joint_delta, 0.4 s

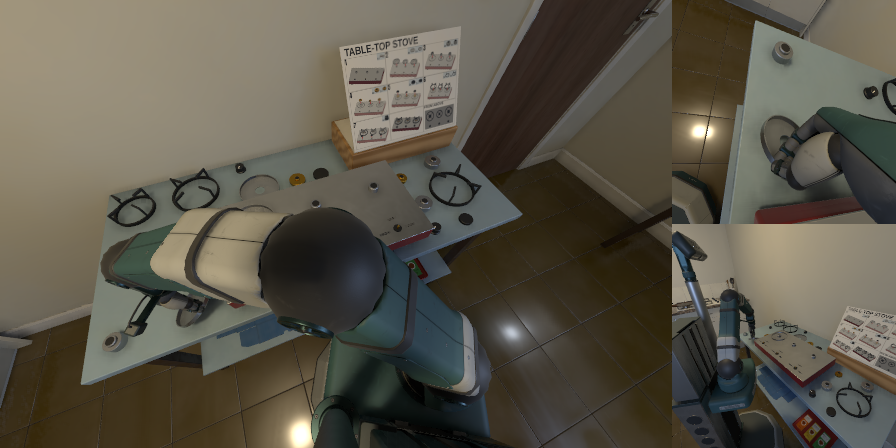R joints -84 31 93 47 0, 102 524 73, -5 -46 -89, 10 88 -46, 0, tips 16 44 122, 18 55 124, 4 55 124. Torso joints 479. Base. Camera 9 183 658, 54 8 -84, 14 -99 0

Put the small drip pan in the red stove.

R500587325736500500t503520490i501484493m500493497 B500500500
